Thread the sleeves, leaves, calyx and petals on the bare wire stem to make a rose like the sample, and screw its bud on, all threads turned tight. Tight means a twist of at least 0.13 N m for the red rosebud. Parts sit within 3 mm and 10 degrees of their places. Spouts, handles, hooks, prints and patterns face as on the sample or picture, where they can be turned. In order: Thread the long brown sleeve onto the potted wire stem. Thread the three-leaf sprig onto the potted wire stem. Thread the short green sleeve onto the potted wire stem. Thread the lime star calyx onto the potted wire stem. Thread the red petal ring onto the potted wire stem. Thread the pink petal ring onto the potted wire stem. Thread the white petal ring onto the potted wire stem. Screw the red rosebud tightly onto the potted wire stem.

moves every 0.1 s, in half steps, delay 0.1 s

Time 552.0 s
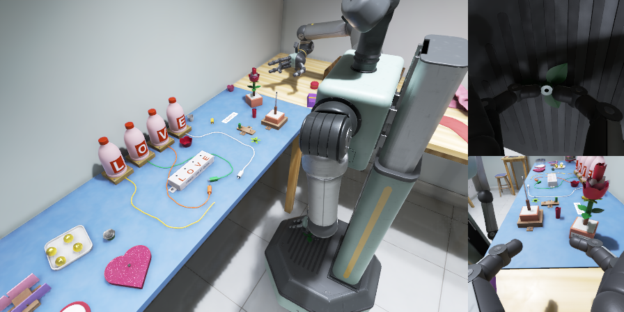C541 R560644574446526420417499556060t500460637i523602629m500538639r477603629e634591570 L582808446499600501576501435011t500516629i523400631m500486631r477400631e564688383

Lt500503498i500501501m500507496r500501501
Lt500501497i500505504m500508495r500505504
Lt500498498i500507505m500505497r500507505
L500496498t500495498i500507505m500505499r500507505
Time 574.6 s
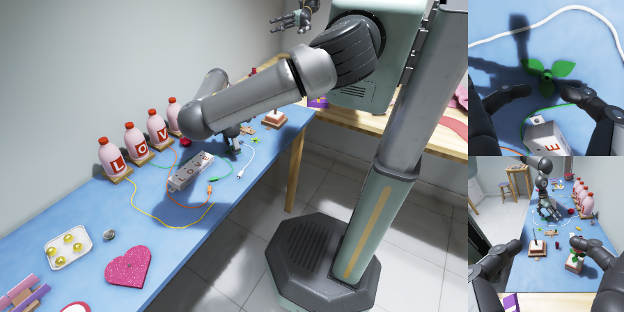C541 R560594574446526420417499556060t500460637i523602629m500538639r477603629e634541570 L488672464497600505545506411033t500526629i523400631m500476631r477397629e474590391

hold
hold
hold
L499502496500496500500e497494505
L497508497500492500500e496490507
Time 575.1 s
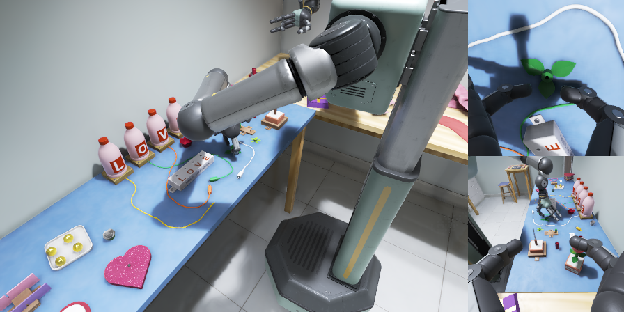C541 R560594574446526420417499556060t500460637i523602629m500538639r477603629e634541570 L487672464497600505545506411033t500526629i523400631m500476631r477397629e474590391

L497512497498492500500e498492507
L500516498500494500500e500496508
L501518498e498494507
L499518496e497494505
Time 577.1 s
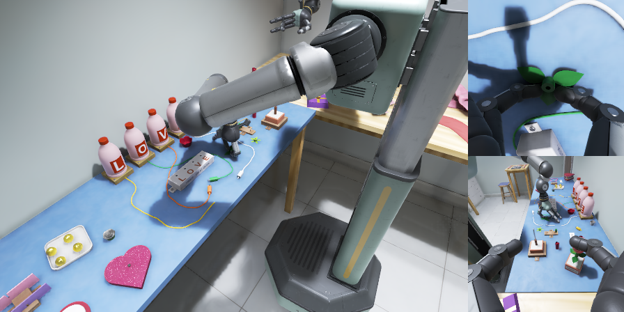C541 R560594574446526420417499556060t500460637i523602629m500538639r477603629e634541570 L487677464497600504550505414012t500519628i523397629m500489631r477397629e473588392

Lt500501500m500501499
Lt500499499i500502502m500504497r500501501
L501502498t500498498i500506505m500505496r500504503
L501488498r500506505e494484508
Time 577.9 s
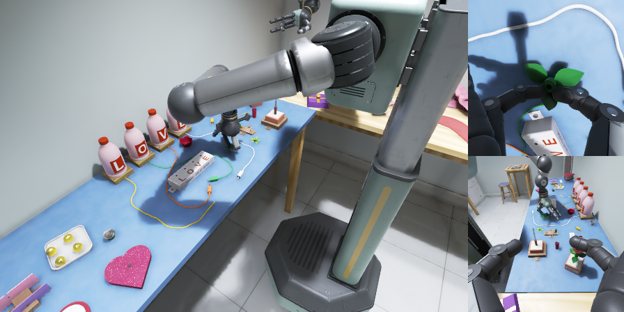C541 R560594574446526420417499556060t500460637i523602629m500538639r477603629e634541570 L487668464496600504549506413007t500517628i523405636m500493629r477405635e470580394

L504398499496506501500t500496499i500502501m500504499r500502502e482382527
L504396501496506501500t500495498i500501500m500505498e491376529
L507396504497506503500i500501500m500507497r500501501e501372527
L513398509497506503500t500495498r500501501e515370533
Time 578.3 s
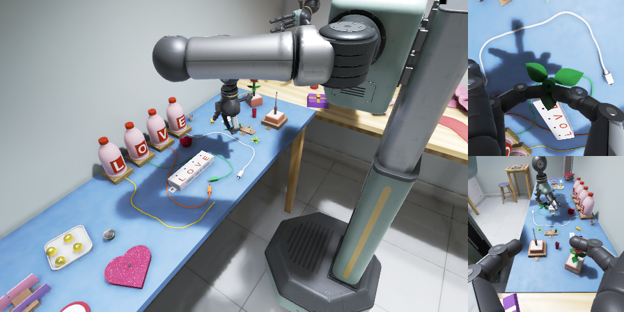C541 R560594574446526420417499556060t500460637i523602629m500538639r477603629e634541570 L488646465494600503545505411006t500516628i523411640m500492630r477409639e466554399

L518402516496506501500i500498499r500501501e525374535
L528408528496506501500e538380546
L539422540497506503500e538416554
L552446553497506503500e538454571
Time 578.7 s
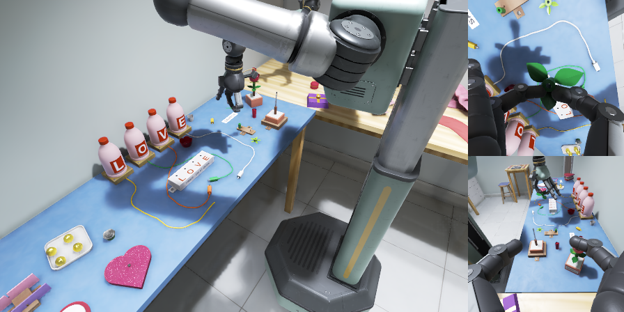C541 R560594574446526420417499556060t500460637i523602629m500538639r477603629e634541570 L492626470492600501541504409006t500516629i523412641m500493630r477411640e471527406

L562470565496506501500e540482585
L567496570496506501500e545498596
L570512573499508502500
L569526571499508502500
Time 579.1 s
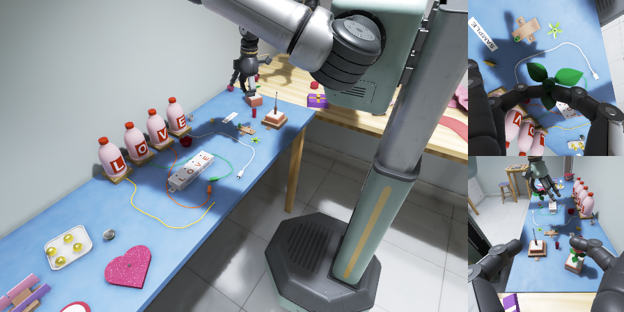C541 R560594574446526420417499556060t500460637i523602629m500538639r477603629e634541570 L506621485491600499537502407006t500516629i523411640m500493630r477411640e480520423

L569532569499506502500
L567536568499506502500
L564538566499506502500e568530582
L561538563e570530573
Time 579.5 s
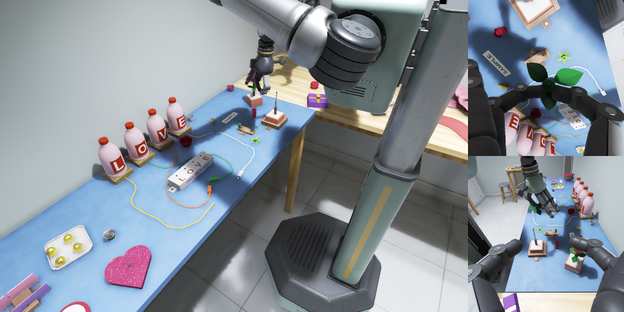C541 R560594574446526420417499556060t500460637i523602629m500538639r477603629e634541570 L520628501489599497532501405006t500516629i523411640m500493630r477411640e492526443

L558536558500504500500e568532563
L546526544500504500500
L530514528
L513506511
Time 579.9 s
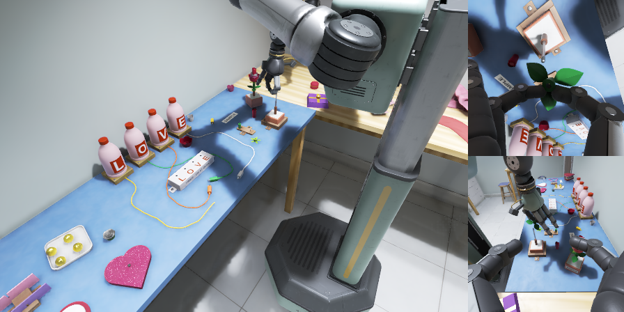C541 R560594574446526420417499556060t500460637i523602629m500538639r477603629e634541570 L531635513488599496530500405006t500516629i523411640m500493630r477411640e506532457

hold
hold
hold
L501496496504502499500
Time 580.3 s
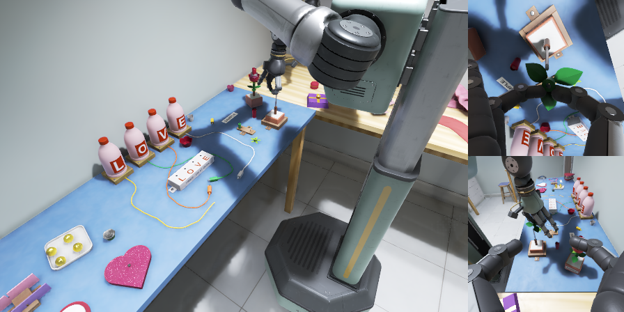C541 R560594574446526420417499556060t500460637i523602629m500538639r477603629e634541570 L532636514488599497530500405006t500516629i523411640m500493631r477411640e508533458

L501492496510502498500
L501490496519502495500
L503490495527502493500
L505492497529502491500
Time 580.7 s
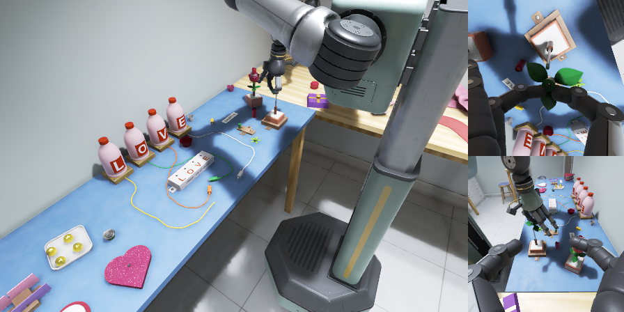C541 R560594574446526420417499556060t500460637i523602629m500538639r477603629e634541570 L532635514490599504529507404006t500516629i523411640m500493631r477411640e503532455

L506494499531502490500
L507498502531504490500
L509500502531506492500e457514461
L508500500527506493500e465514466
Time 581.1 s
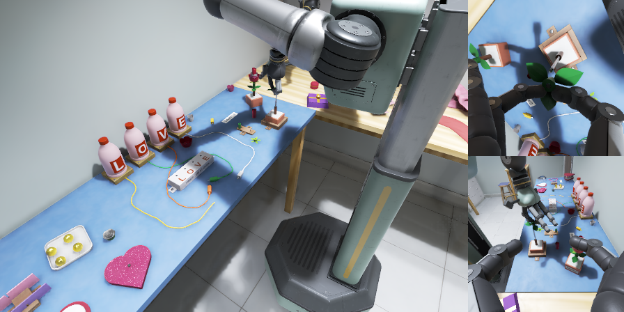C541 R560594574446526420417499556060t500460637i523602629m500538639r477603629e634541570 L533634515497596529527529408006t500516629i523411640m500493631r477411640e491534446

L508500498523504494500e470516470
L506504500515502494500
L507506504508502498500
hold
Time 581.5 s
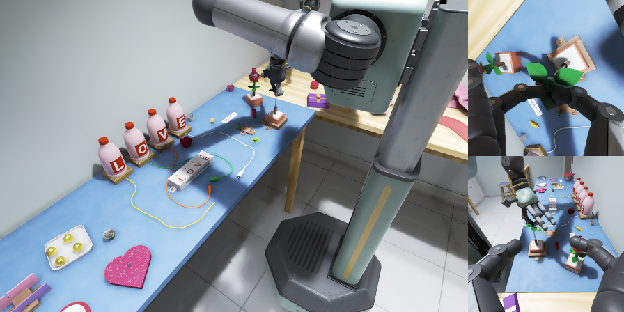C541 R560594574446526420417499556060t500460637i523602629m500538639r477603629e634541570 L535635516502590543526541412006t500516629i523411640m500493631r477411640e485537440

hold
Lt500495497i500501500m500506498r500501500
hold
Lr500502501
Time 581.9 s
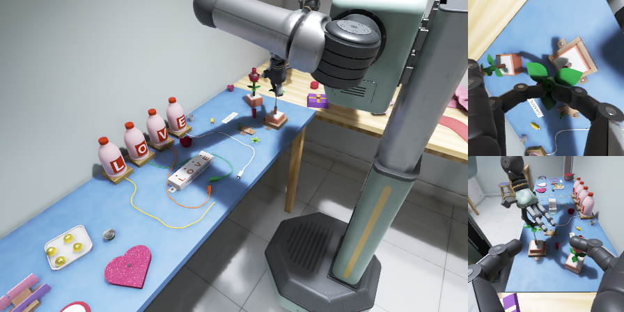C541 R560594574446526420417499556060t500460637i523602629m500538639r477603629e634541570 L535635516502590543525541413006t500516629i523412641m500493631r477412640e485538440

Lm500506497r500505503
L501500498504500499500
L500500498508500498500
L499502496508500498500
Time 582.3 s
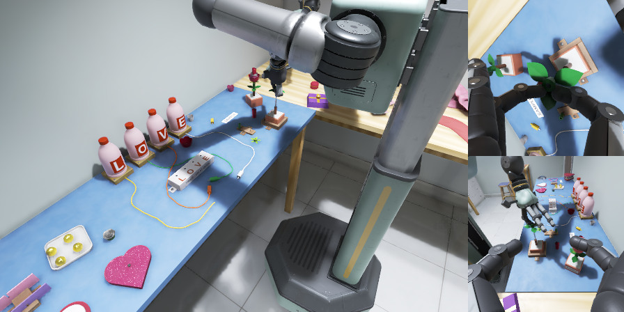C541 R560594574446526420417499556060t500460637i523602629m500538639r477603629e634541570 L535636516502590545526543413006t500516629i523417643m500493631r477416643e485538440

L499502496
L501504496502500501500
L501504498
L503506497
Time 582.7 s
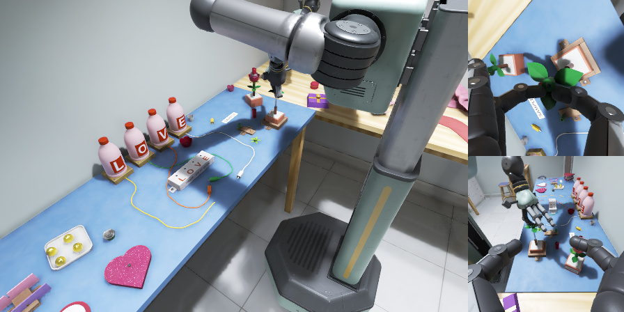C541 R560594574446526420417499556060t500460637i523602629m500538639r477603629e634541570 L535636516502588547526545415006t500516629i523417643m500493631r477417643e483540438

L501506498
L501508498
L500512498
L500512498t500496498i500494496m500504499
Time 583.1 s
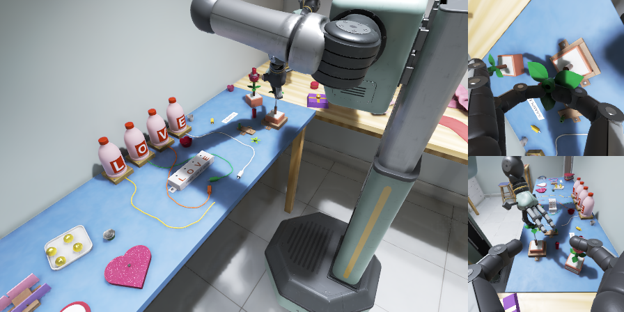C541 R560594574446526420417499556060t500460637i523602629m500538639r477603629e634541570 L535638516502588547526545415006t500516628i523417643m500492631r477417643e483541438

Li500492495r500498499
Lt500497499i500491494r500497498
hold
Li500495496r500497498
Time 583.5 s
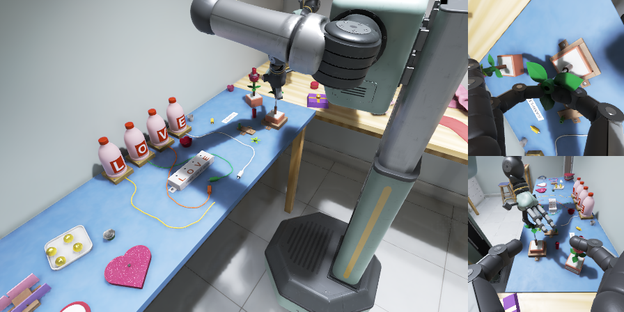C541 R560594574446526420417499556060t500460637i523602629m500538639r477603629e634541570 L535638516502588548526545415006t500515627i523411640m500491630r477415642e483541438

L500506498
L500502498
L500498498
L501496498
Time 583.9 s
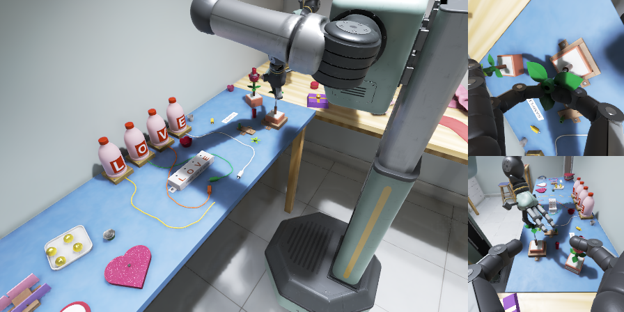C541 R560594574446526420417499556060t500460637i523602629m500538639r477603629e634541570 L535638516502588547526545415006t500515628i523412640m500491630r477413641e483541438

L501494498501500504500
L502494500505500513500
L504494499506500515500
hold
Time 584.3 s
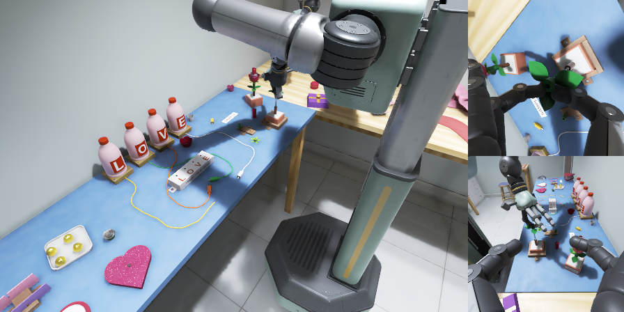C541 R560594574446526420417499556060t500460637i523602629m500538639r477603629e634541570 L535637517497587549523548416006t500516628i523412641m500492631r477413641e484540440

hold
Lt500496498m500506497r500501500
Li500496497m500507496r500502501
Lt500495497i500498498r500504502
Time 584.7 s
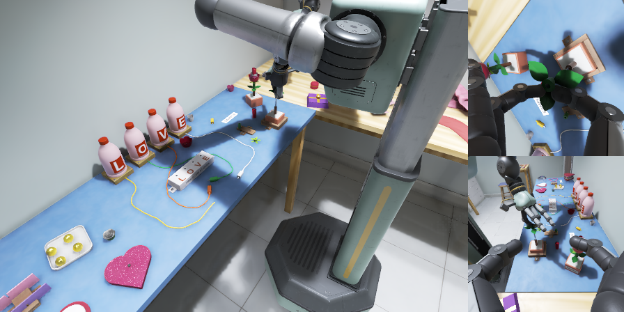C541 R560594574446526420417499556060t500460637i523602629m500538639r477603629e634541570 L535637517496587549522549416006t500516628i523412641m500492631r477413641e486539441

Li500498499r500505503
hold
L500498498i500498498r500504502
L500500498
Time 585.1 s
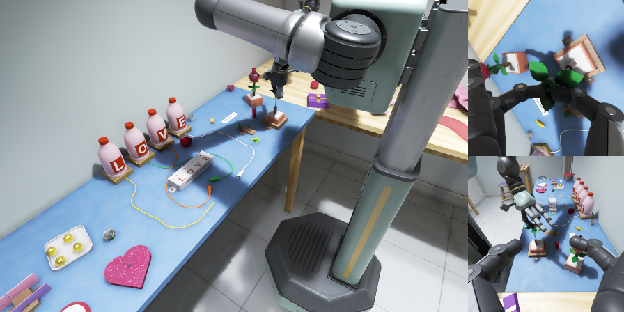C541 R560594574446526420417499556060t500460637i523602629m500538639r477603629e634541570 L535637517496587549522549416006t500516628i523412641m500492631r477418644e486539441

L500502498e503498503
L500504498r500502501
L501506498
hold
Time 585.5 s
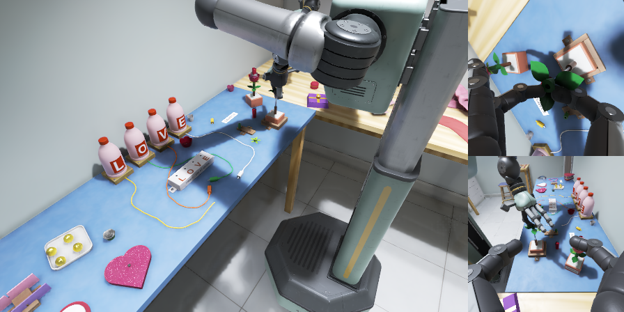C541 R560594574446526420417499556060t500460637i523602629m500538639r477603629e634541570 L535637517496587550522549416006t500515628i523416643m500492631r477420645e486539441

hold
Lt500497499m500507498
Li500494496m500506498r500499499
Li500493495m500505498r500496498
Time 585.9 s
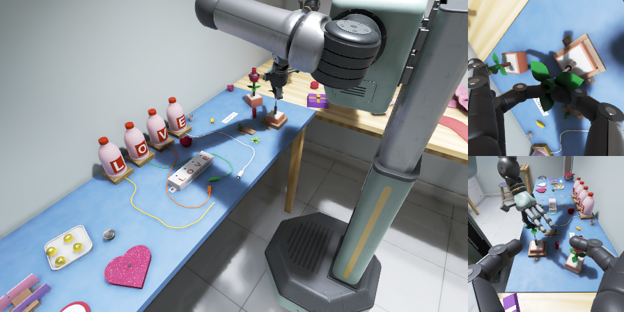C541 R560594574446526420417499556060t500460637i523602629m500538639r477603629e634541570 L535637517496587550522549416006t500515627i523416643m500492631r477421645e486539441

L500498498i500492495r500494497
L500494498502500500500
L499494494506500492500i500493495r500495497
L498494492511500487500
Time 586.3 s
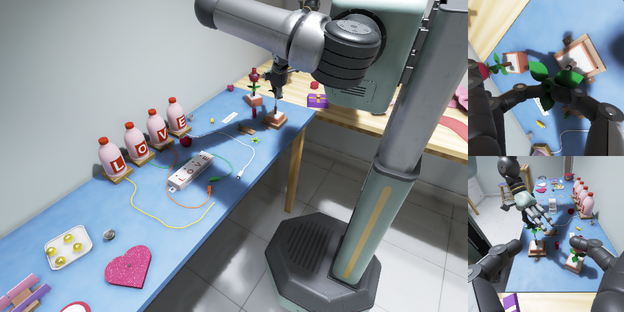C541 R560594574446526420417499556060t500460637i523602629m500538639r477603629e634541570 L535637517496586550522550416006t500515628i523410639m500492631r477416642e486539441

L498498492510500489500
hold
L503502497
L504504499
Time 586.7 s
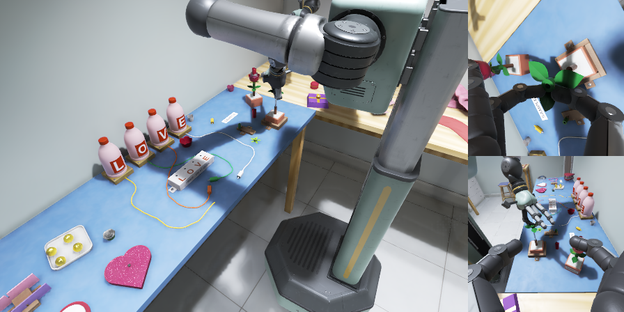C541 R560594574446526420417499556060t500460637i523602629m500538639r477603629e634541570 L535637516502584555526552419006t500515628i523410640m500492631r477414641e481542435

L501506498
L499506496
hold
hold
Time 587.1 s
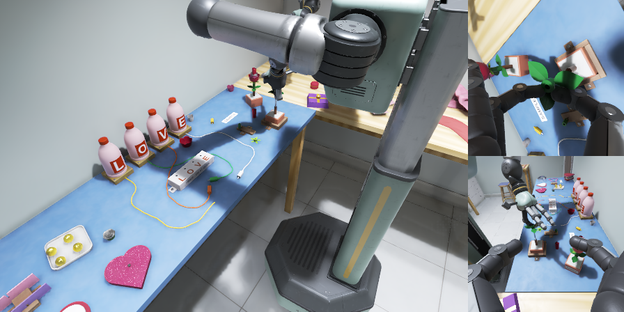C541 R560594574446526420417499556060t500460637i523602629m500538639r477603629e634541570 L535638516502584555526552419006t500515628i523410640m500491631r477414641e481543435

hold
hold
Lm500506498r500501500
Lt500498499i500497498r500502501
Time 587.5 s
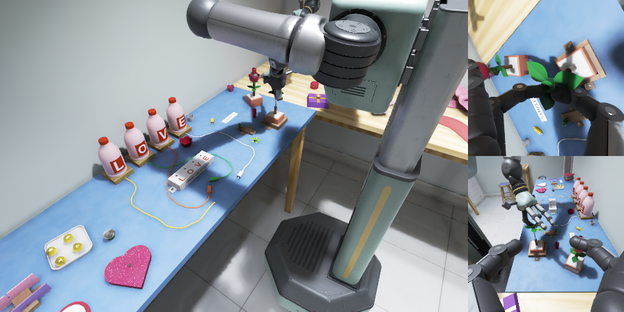C541 R560594574446526420417499556060t500460637i523602629m500538639r477603629e634541570 L535638516502584555526552419006t500515628i523410640m500491631r477414641e481543435

L500500498m500505498
hold
Li500498498r500499500
Lt500498500i500498498r500498499
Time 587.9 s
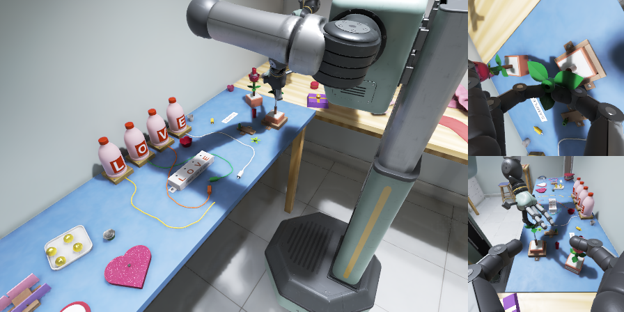C541 R560594574446526420417499556060t500460637i523602629m500538639r477603629e634541570 L535638516502584555526552419006t500515628i523408638m500492631r477415641e481543435

Lr500497499
Li500496497r500497498
Lm500504499
L501502498498500500500t500498499i500494496m500505498
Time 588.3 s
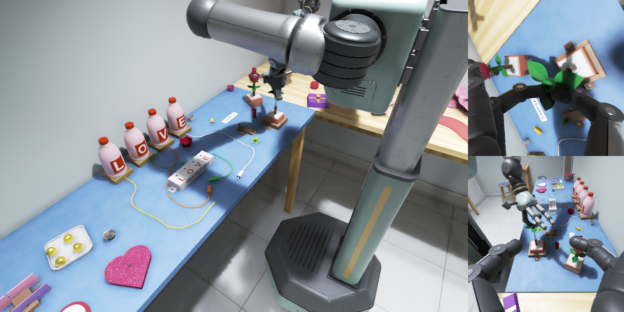C541 R560594574446526420417499556060t500460637i523602629m500538639r477603629e634541570 L535638516502584555526552419006t500515628i523410639m500492631r477412640e481543435

L501502498488498503500t500497499i500496497m500506498r500501500
L501502498479496505500m500506497e532478537
L502502500473496507500r500501501
L502502500473496507500i500501501
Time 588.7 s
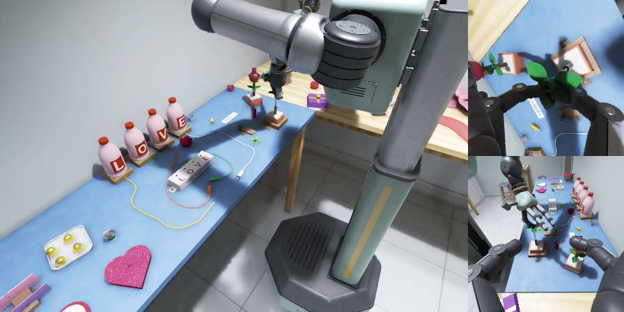C541 R560594574446526420417499556060t500460637i523602629m500538639r477603629e634541570 L535638516499589546526544414006t500515628i523406636m500491631r477413640e484541439

L502502500473496507500i500502501e539496542
L501502498475498508500e537512540
L501502498483498506500
Li500503501
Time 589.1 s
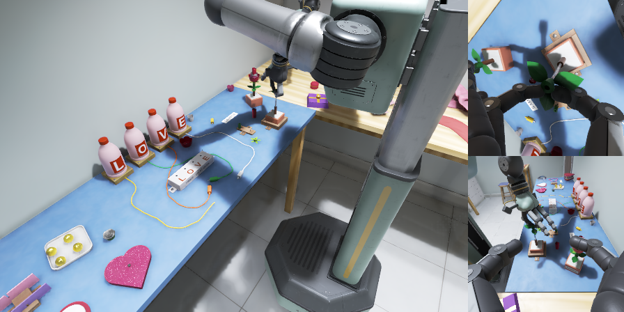C541 R560594574446526420417499556060t500460637i523602629m500538639r477603629e634541570 L535638516494596529527529408006t500515628i523408638m500491630r477413640e491539447

Li500504502m500506498
hold
L499502496498500500500
L500502498488500503500
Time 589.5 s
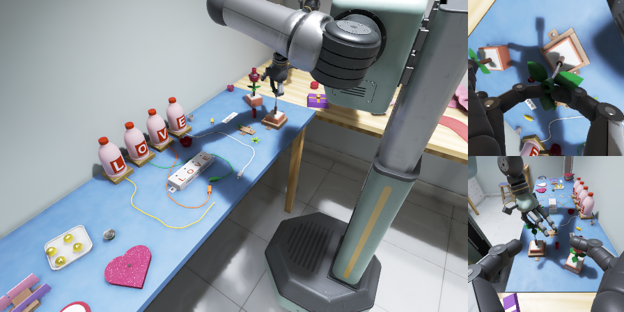C541 R560594574446526420417499556060t500460637i523602629m500538639r477603629e634541570 L535638516494596527527528408006t500515628i523412639m500491630r477413640e493539448

L500502498479498505500
L502504500475498506500
L500504500473498507500
L500504498473498507500
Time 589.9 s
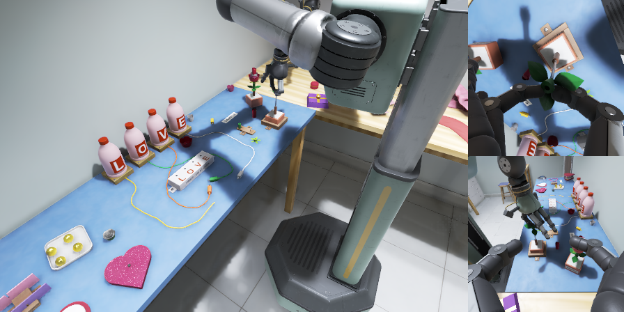C541 R560594574446526420417499556060t500460637i523602629m500538639r477603629e634541570 L535638516491598515527517405006t500515628i523412639m500491630r477413640e499538453

L500504498475500506500e552514536
L501502498484500504500
L501502496
L499502494498500500500
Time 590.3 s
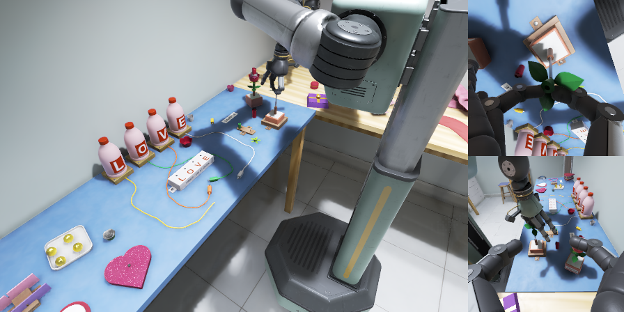C541 R560594574446526420417499556060t500460637i523602629m500538639r477603629e634541570 L535637516488599498528502404007t500516628i523412639m500491630r477413640e508540460

hold
L501504496
L501500498
L501486496
